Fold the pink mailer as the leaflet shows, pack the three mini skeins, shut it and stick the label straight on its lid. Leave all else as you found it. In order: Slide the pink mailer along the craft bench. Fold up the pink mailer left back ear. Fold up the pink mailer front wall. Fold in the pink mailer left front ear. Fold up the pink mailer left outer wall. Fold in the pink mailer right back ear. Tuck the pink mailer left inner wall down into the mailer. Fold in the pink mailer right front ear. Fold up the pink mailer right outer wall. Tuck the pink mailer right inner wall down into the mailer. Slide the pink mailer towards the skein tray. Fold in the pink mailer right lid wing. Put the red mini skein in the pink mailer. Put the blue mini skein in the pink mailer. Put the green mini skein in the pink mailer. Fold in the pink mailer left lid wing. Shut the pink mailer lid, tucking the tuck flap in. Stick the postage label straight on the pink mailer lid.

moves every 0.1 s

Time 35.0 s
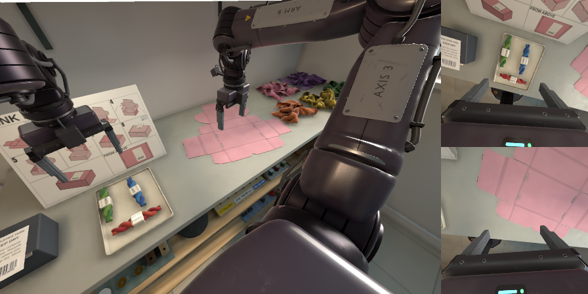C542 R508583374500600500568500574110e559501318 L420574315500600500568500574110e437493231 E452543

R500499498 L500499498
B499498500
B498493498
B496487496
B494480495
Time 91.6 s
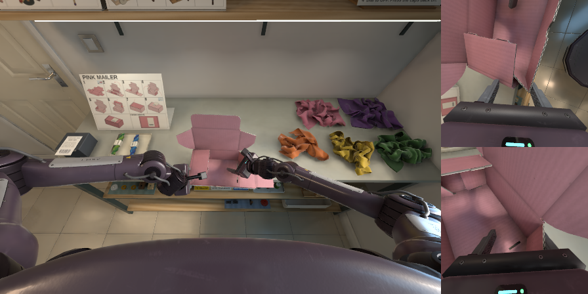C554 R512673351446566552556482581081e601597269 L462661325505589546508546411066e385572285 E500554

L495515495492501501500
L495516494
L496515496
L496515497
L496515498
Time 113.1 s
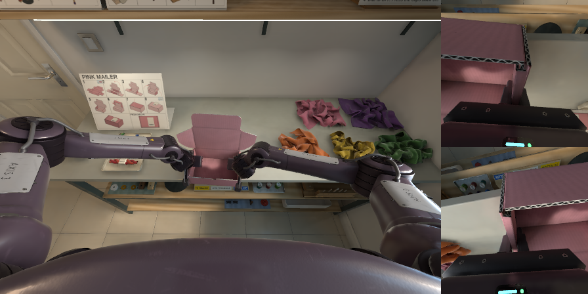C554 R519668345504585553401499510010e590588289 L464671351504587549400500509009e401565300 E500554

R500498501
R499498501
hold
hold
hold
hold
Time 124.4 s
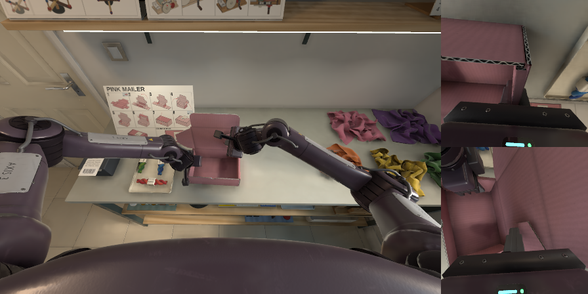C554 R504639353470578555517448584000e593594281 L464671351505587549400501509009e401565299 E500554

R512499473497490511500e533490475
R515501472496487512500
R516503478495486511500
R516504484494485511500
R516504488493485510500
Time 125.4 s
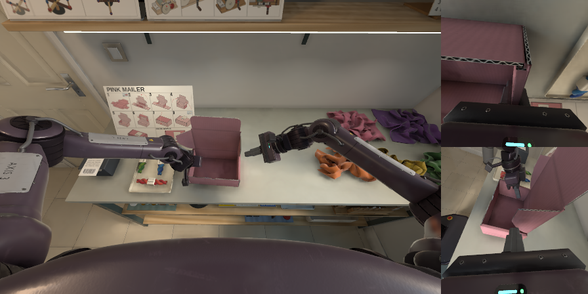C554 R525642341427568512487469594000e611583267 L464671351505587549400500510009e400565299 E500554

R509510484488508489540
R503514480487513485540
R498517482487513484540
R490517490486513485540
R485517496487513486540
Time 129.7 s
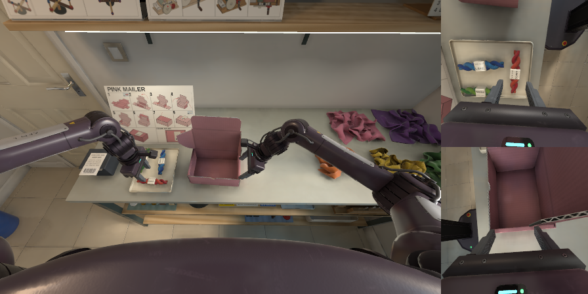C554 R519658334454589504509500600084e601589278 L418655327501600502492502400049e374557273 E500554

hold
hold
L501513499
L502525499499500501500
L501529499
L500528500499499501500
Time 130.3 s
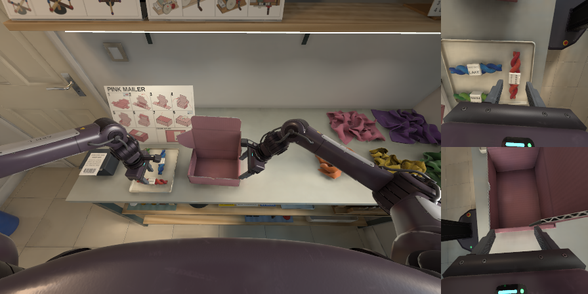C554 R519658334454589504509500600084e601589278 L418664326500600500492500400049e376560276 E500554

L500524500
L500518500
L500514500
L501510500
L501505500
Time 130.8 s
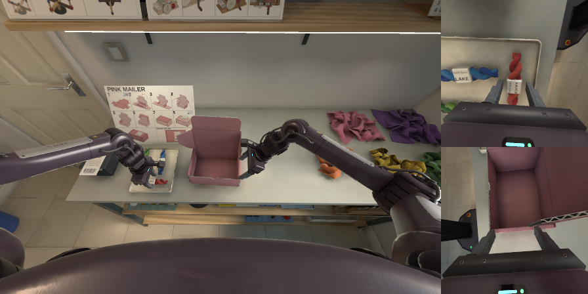C554 R519658334454589504509500600084e602589278 L418674326499600500493500400049e379565278 E500554

L500501500
hold
L500500500500500500497
hold
hold
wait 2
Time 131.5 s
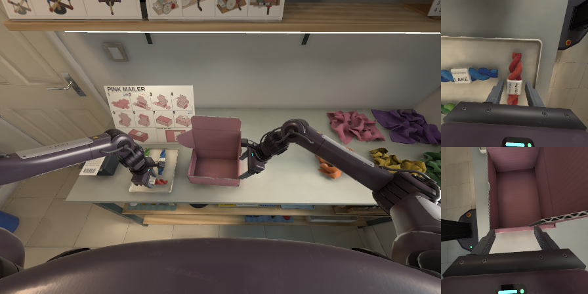C554 R519658334454589504509500600084e601589278 L418674326499600500493500400046e379565278 E500554

L500500500500500500497
hold
L500500500500500500497
hold
L501500500500500500497
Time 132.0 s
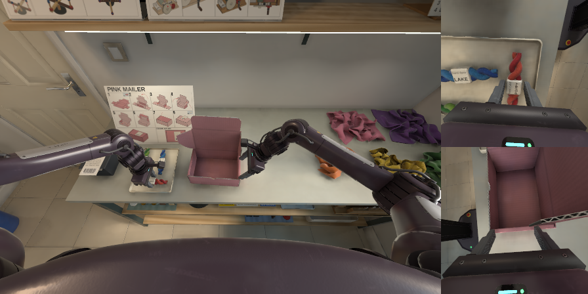C554 R519658334454589504509500600084e601589278 L418674326500600500493500400037e379565278 E500554

hold
L500500500500500500497
hold
L500500500500500500497
hold
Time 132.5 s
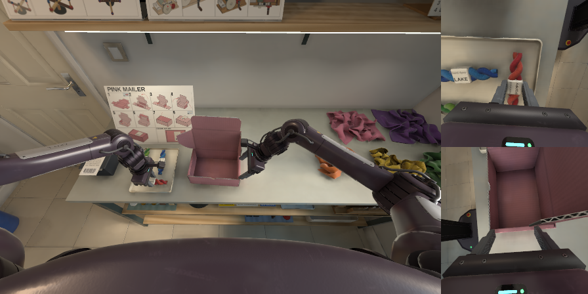C554 R519658334454589504509500600084e601589278 L418674326500600500493500400031e379565278 E500554

L501500500500500500497
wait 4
L502474500e495486497
L506448500501500500500
L517443500504500500500
L531451500505501500500
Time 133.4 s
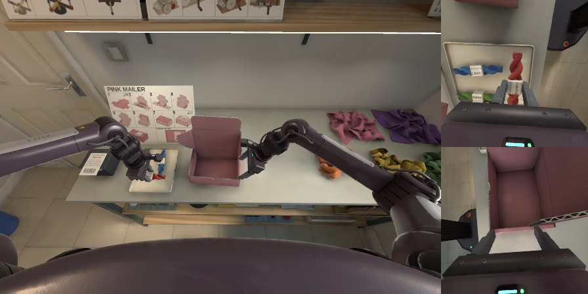C554 R519658334454589504509500600084e602589278 L422657326500600503493503400031e376558275 E500554

L545466506505501500500
L554481512506501499500
L558492516506501499500e529502537
L559497518506500500500e534502540
L559499519506500500500
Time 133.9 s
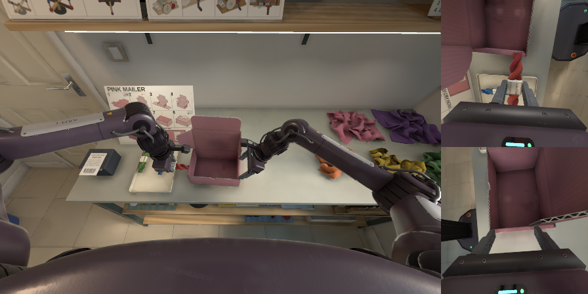C554 R519658334454589504509500600084e601589278 L450647332501599515492515401031e387558291 E500554

L559500518506501499500
L559502516505501499500
L558506514504500499500
L555515513e551509523
L549525512
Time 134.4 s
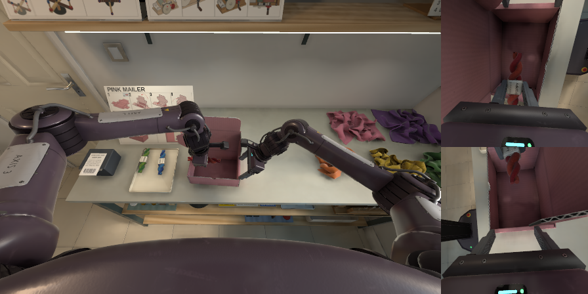C554 R519658334454589504509500600084e601589278 L480649340502598522491522403031e413563307 E500554

L531540514
L512549516
L501540511
L498526503
L497516500
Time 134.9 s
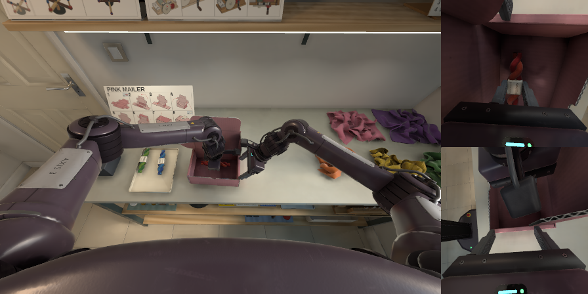C554 R519658334454589504509500600084e601589278 L492670346502598522491522403031e426573308 E500554

L498511500500500500511
L499507500
hold
hold
L498496499500502500500
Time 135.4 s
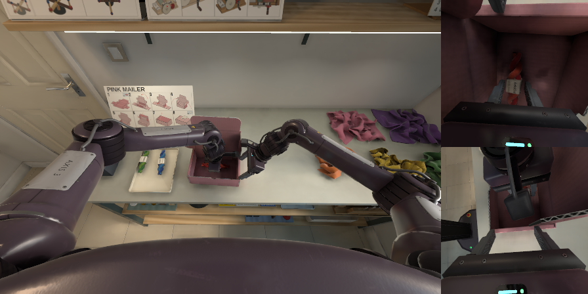C554 R519658334454589504509500600084e601589278 L491673346502598522491522403042e427574307 E500554

L498478495499510501500
L498459491498518502500e487473505
L492453488497522503500e483468504
L482457488497523503503e475471499
L467471490497523503500e467477493
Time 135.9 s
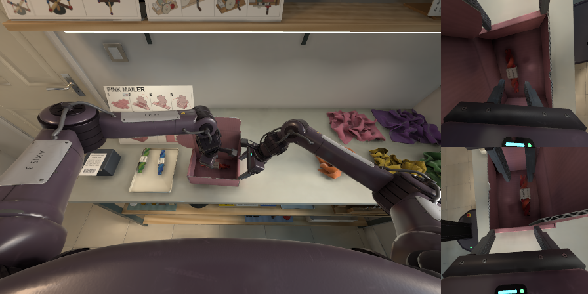C554 R519658334454589504509500600084e601589278 L489656342504598519464519409042e418562308 E500554

L455485493496522503504
L449494497496522503500
L448497501497523503500
L448499502497523503500
L449499504497522503500
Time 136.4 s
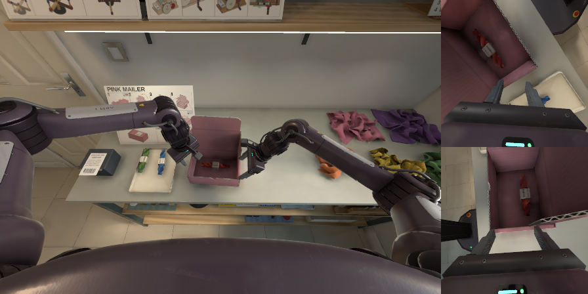C554 R519658334454589504509500600084e601589278 L461649340505599510425510435046e398554299 E500554

L449500505497522503500e478488484
L448501506497523503500
L449502508497523503500
L451504511497523503500
L459510521497522503500
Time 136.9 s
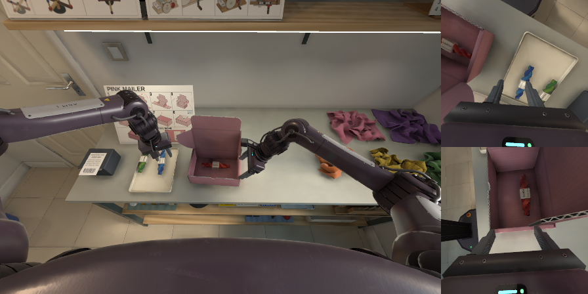C554 R519657334454589504509500600084e602589278 L433650345502600503404503472046e388549292 E500554

L469515528497521503500
L484510520498513502500
L496503507500505501500
hold
hold
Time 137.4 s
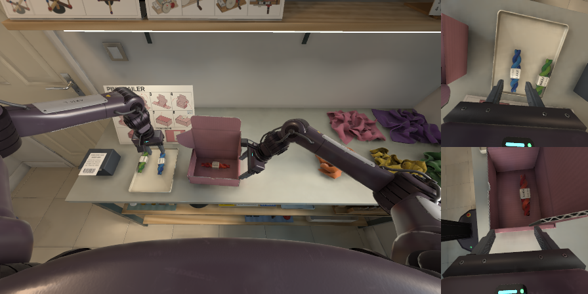C554 R519657334454589504509500600084e601589278 L424654352500600500400500492046e392550295 E500554

L499513500
L497526500500501500500
L498531499500502501500
L499529500500502500500
L500524500500501500500
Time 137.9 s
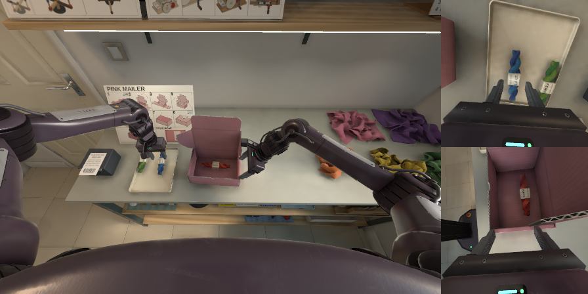C554 R519657334454589504509500600084e602589278 L423666352500600500400500495046e395556297 E500554

L500519500
L500514500
L501510500
L500505500
hold
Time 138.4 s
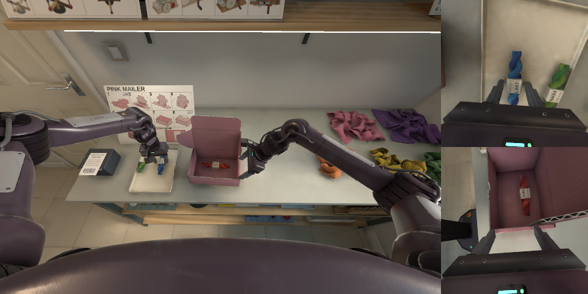C554 R519657334454589504509500600084e602589278 L423673352500600500400500495046e397560298 E500554

L500500500
L500500500500500500497
hold
hold
L500500500500500500497
hold
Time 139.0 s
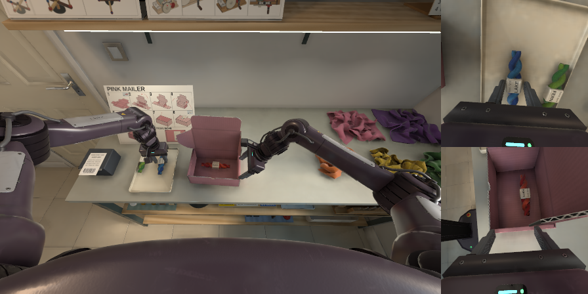C554 R519657334454589504509500600084e602589278 L423673352500600500400500495040e397560298 E500554

L501500500500500500497
hold
L500500500500500500497
L500500500
L500500500500500500497
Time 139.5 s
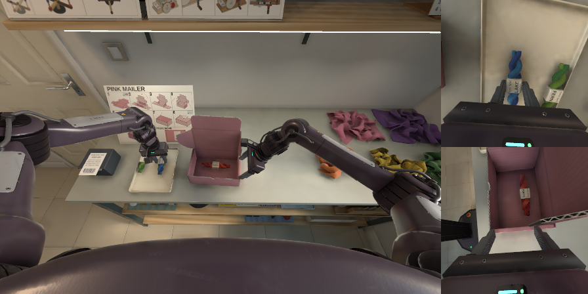C554 R519657334454589504509500600084e602589278 L423673353500600500400500495034e397561298 E500554

hold
L500500500500500500497
hold
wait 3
L501477499500498500500e495484498
L502455498500495500500
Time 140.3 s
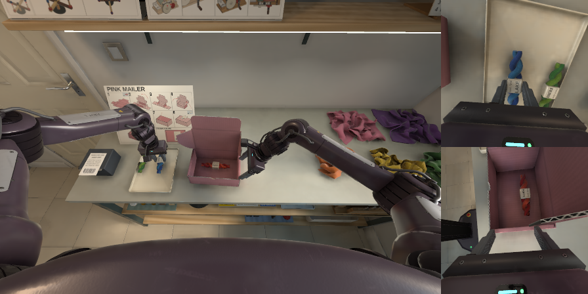C554 R519658334454589504509500600084e602589278 L424667352500600501400500492031e396558297 E500554

L504456495500490500500
L506469492499484500500
L509476490499482500500
L512478488500482500500
L516482487500481500500
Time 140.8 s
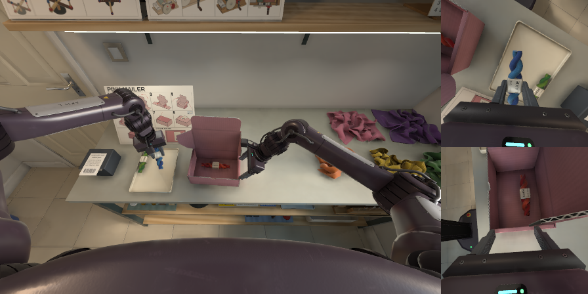C554 R519658334454589504509500600084e601589278 L428651347500600501407500462031e389551293 E500554

L520485488500481500500
L524490491500482500500
L526494494499482500500
L528497495499481500500
L529499496500481500500
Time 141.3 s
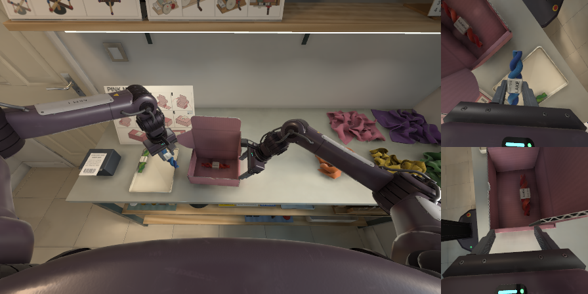C554 R519658334454589504509500600084e601589278 L442647343500600500427500432031e392551295 E500554

L528500497500482500500
L528499497500482500500e515502511
L528500497500482500500e517499512
L528500497500482500500e519496513
L529500497500481500500e520498513
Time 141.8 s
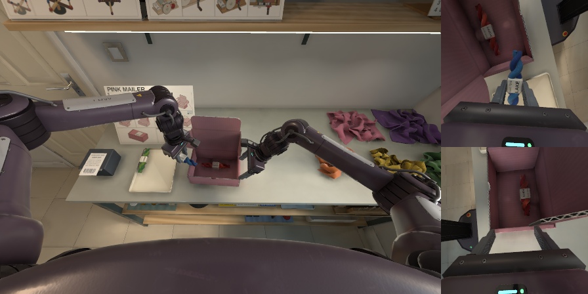C554 R519658334454589504509500600084e601589278 L456647341499600500451500413031e400552301 E500554

Re498501501 L529499497500481500500e519501511
L528499497500482499500e520497511
L528501497500482499500e521497511
L531504495500484500500e525502511
L536505494500487500500e528508511
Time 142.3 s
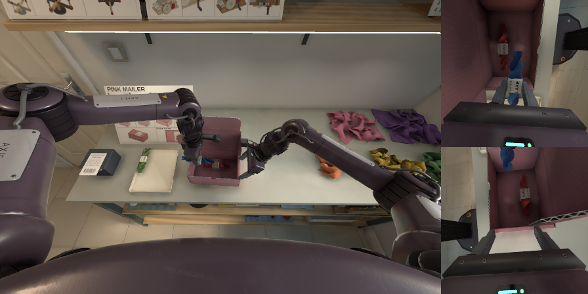C554 R519658334454589504509500600084e601589278 L475648338500600500486500401031e412552307 E500554

L542514492500492500500e536513512
L544527489
L530542493
L513552497
L501542499
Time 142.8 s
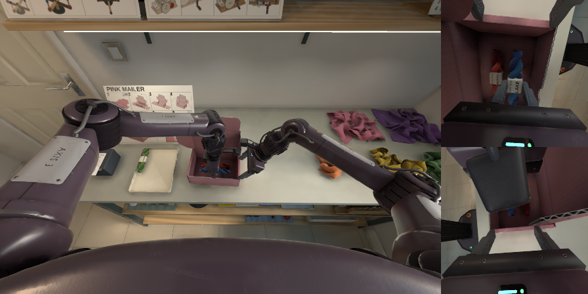C554 R519657334454589504509500600084e601588278 L490667335499600500491500400031e429563311 E500554

L498526500
L498516500
L499511500500500500511
L499506500
hold
